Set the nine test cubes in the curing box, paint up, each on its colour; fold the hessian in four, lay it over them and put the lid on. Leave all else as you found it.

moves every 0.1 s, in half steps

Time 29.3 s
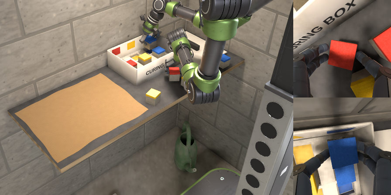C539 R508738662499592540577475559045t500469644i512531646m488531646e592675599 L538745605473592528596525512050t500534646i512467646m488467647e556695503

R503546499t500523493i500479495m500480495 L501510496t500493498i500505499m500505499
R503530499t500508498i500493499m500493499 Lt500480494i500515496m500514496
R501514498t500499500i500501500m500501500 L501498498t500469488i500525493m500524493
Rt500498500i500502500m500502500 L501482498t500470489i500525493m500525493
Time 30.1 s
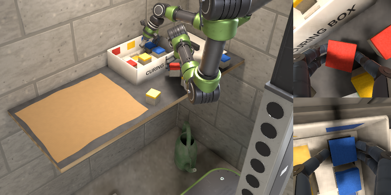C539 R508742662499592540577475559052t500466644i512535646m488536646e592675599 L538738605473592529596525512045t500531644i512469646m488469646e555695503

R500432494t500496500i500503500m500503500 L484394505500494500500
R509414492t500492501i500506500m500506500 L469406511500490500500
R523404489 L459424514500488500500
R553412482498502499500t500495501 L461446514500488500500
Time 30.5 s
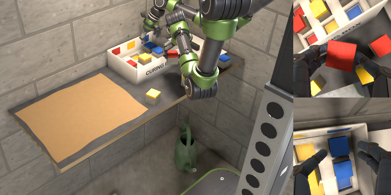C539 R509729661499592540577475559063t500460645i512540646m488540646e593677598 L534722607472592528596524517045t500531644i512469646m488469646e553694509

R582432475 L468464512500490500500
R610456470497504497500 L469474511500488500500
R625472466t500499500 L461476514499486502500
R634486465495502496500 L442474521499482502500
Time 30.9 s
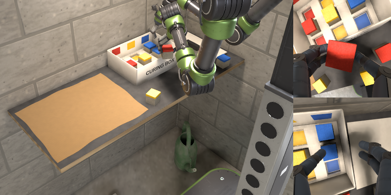C539 R525720657500592539577476558066t500458646i512541646m488541646e605685592 L528717609470592525594524523045t500531644i512469646m488469646e551693514

R637496464495502496500 L425474529501478503500
R637508464496502494500 L411478533502474501500
R634518461497504495500 L403484537502470501500
R632526460497504495500 L401492536500470500500
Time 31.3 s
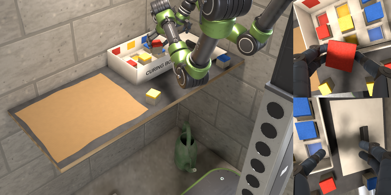C539 R548720651502593537578476558066t500458645i512541646m488541646e620692583 L513713615466592521590525537045t500531644i512469646m488469646e546690522

R632530460497504497500 L401498536500470500500
R631530462495502496500 L401504536500470500500
R631532462495502496500 L403508537502470501500
R631532462 L403510537502470501500
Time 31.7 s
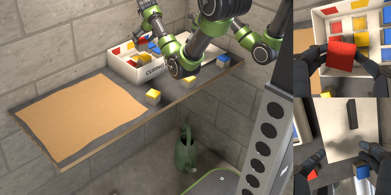C539 R571725645504594534578476558066t500457645i512541646m488541646e634696571 L496714621464592514582524552045t500531644i512469646m488469646e538685530

R631532462497502495500 L403510537501470503500
R629530461497504495500 L406508534501472503500
R623530461 L413508532501474503500
R604526468497502497500 L430506525502478501500
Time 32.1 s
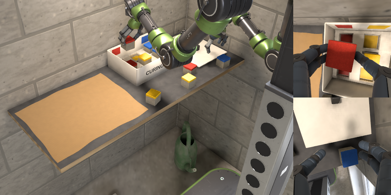C539 R593731638506594533579475557066t500457645i512541646m488541646e644696556 L479717627461592508571525565045t500531644i512469646m488469646e531678538

R579518474 L449504519500484500500
R545510486 L473500510
R520504492
hold
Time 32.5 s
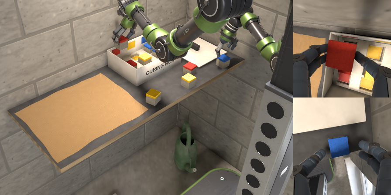C539 R603734635506595532578475557066t500457645i512541646m488541646e646695549 L473717630461592505567525570045t500531644i512469646m488469646e527674542

L501496498502500501500
hold
R501500498 L503500497
R502512501501502498500 L505522497500498500500
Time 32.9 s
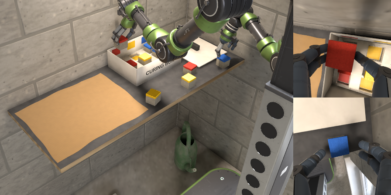C539 R603734635507595532578475557066t500457645i512541646m488541646e646695549 L473718630461592505567525570045t500531644i512469646m488469646e527674541

R502526501 L507550498t500470489i500527492
R502546501 L507586498500498500500
R502558501t500504500i500496500m500496500 L503604499
R501556498t500512500i500488500m500488500 L499600496
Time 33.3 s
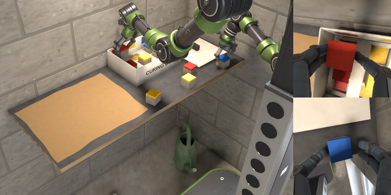C539 R604742636508594532579474556063t500459646i512539646m488540646e646695549 L473733630461592504566525571045t500531644i512469646m488469646e528675541

R501544498t500512500i500488500m500488500 L497580495
R501524496t500504500i500498500m500497500 L499560496
Rt500507498i500495499m500495499 L501546496t500477493i500521495m500520495
Rt500519494i500485497m500486497 L501530498t500492499i500507499m500507499
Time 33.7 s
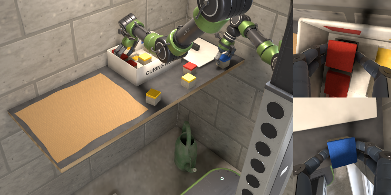C539 R603746636508594532579474556048t500467645i512532646m488533646e647695548 L473744630461592505566525571046t500531644i512469646m488469646e527674541

R503498499t500531488i500475493m500476493 L503514499t500501500i500499500m500499500
R501486498t500530489i500475493m500475493 Lt500502500i500498500m500498500
R500468500t500531488i500473492m500473492 L503496499i500497500m500497500
R494448498 L503484497t500501500
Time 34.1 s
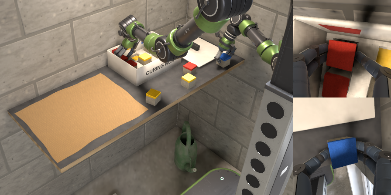C539 R604744636508594532579475556045t500469644i512531646m488532646e646695548 L473745630461592505566525571051t500534645i512466646m488466646e527674542

R488434498 L503468497
R473432499 L503448499
R458438500500498500500 L504432499t500504500i500497500m500497500
R439448500 L516414497t500506500i500495500m500495500
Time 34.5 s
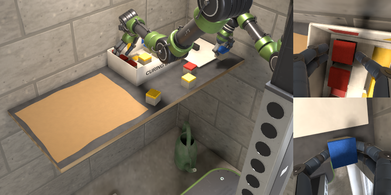C539 R598733636508594532578474557045t500469644i512531646m488532646e646695552 L473736630461592505566524571055t500536645i512464646m488464646e528675541

R424452500 L531408489503500499500t500506500i500495500m500495500
R415454501500498500500 L558426473508502496500
R413454500 L584452457510504495500t500502501
R413456500 L606478443515504494500
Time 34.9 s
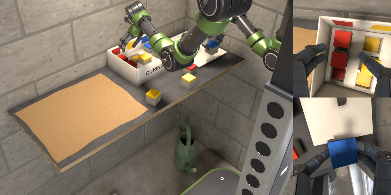C539 R584726636508594532578474557045t500469644i512531646m488532646e642696561 L484724626462592510567520571063t500541645i512460646m488460646e533681535

R411458500500498500500 L619490437515504494500t500501501
R409462501 L624498432516506495500
R407466500 L626500433517506493500
R406472502499498502500 L627502431517506493500
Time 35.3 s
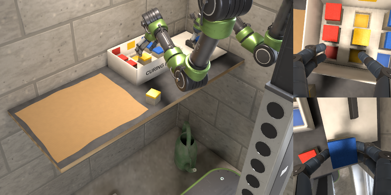C539 R568720637508594532577474558045t500469644i512531646m488532646e634696570 L505724615466592520570511571064t500542646i512460646m488460646e545691518

R404478501499496502500 L626502433515506492500
R404484501 L626506433513506494500
R404488501 L626510433512506496500
R404492501502498501500 L626518435510504495500
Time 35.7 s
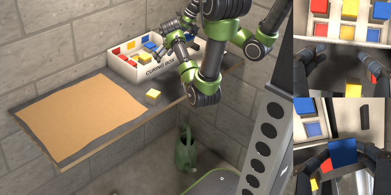C539 R552718638507595532576474559045t500469644i512531646m488532646e623694578 L527725604469591528573503569064t500542646i512460646m488460646e555696499

R404496501 L626524435508504496500
R409496501501498503500 L624532439505502497500
R418498500499498502500 L617536440
R435496499 L599534451
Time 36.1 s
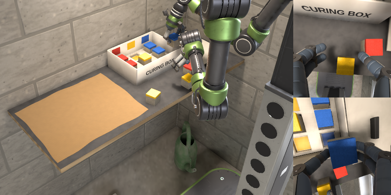C539 R536717638507594532576474560045t500469644i512531646m488532646e613690583 L548730594470590531573500568064t500542646i512460646m488460646e559696482

R454496499 L574526464
R475496498 L543514479
L520506490
hold
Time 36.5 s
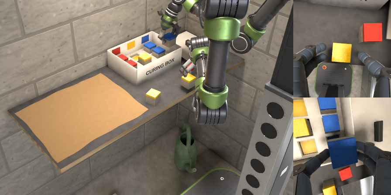C539 R532717638507595532576474560045t500469644i512531646m488532646e609689585 L555733591471590531573500568064t500542646i512460646m488460646e558695476

hold
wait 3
R502498501t500530489i500473491
hold
hold
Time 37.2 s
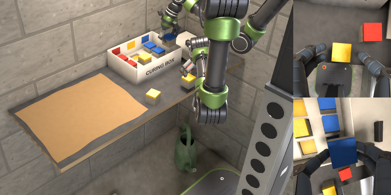C539 R532718638506595532576475560045t500469644i512531646m488531646e609689585 L555733591471590531573500568064t500542646i512460646m488460646e558695476

hold
R497520495500498500500 L501514498
R492548491 L501530498
R494584492 L501550498
R499602496 L501558498t500496500i500504501m500504501
